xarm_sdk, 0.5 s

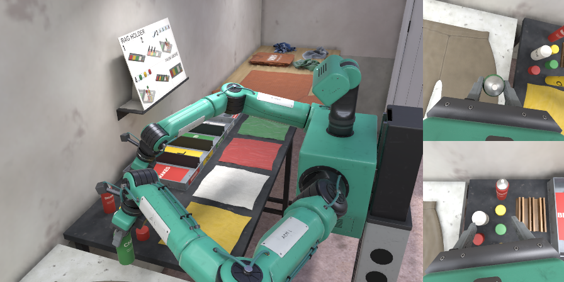R 715 163 173, 48 11 -87, 21 -98 0, 80. L 569 444 206, 41 0 -91, 1 -100 0, 44. Base. Camera 29 1098 922, 33 -82 -47, -93 -36 -3
right.set_servo_cartesian([715.2, 163.1, 172.6, 180.0, -29.4, 12.4])
right.set_gripper_position(619)
left.set_servo_cartesian([569.0, 443.5, 206.4, 179.8, -24.2, 0.6])
left.set_gripper_position(341)
base.move(0.0, 0.0, 0.0)

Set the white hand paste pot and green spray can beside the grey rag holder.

right.set_servo_cartesian([734.3, 224.3, 126.2, 180.1, -29.8, 12.4])
left.set_servo_cartesian([569.0, 443.6, 206.8, 179.8, -24.2, 0.6])
left.set_gripper_position(312)
base.move(0.0, 0.1, 0.0)
